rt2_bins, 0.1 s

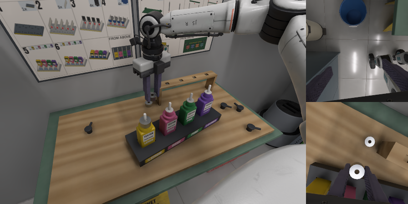R 519 -277 145, 1 0 -100, 12 -99 0, 36. L 250 360 98, 0 0 -100, 0 -100 0, 128. Base. Head -32 42. Camera 141 -44 507, 63 -40 -67, -53 -85 0

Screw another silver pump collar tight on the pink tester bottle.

0 116 128 143 128 128 136 214 128 128 128 128 128 128 0 128 128 128 128 128
